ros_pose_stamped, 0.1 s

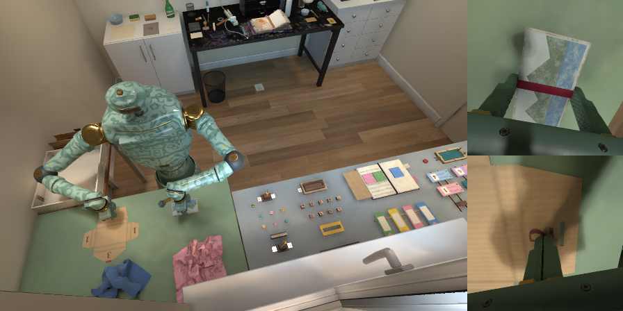R 380 -288 14, 2 -1 -100, -98 -17 -2, 0. L 436 99 68, 0 -1 -100, -100 0 0, 71. Base. Camera 918 304 1203, -54 7 -84, 20 98 -4
right_pose: {position: {x: 0.3800, y: -0.2875, z: 0.0137}, orientation: {x: -0.766, y: 0.643, z: -0.010, w: 0.003}}
right_gripper: {position: 0.0000}
left_pose: {position: {x: 0.4364, y: 0.0992, z: 0.0683}, orientation: {x: 0.706, y: -0.708, z: 0.001, w: 0.004}}
left_gripper: {position: 0.0712}
base: {forward: 0.0000, left: 0.0000, turn_left: 0.000}

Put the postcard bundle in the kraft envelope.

right_pose: {position: {x: 0.3762, y: -0.2593, z: 0.0082}, orientation: {x: -0.774, y: 0.633, z: -0.009, w: 0.003}}
right_gripper: {position: 0.0050}
left_pose: {position: {x: 0.4370, y: 0.0993, z: 0.0678}, orientation: {x: 0.706, y: -0.708, z: 0.001, w: 0.005}}
left_gripper: {position: 0.0663}
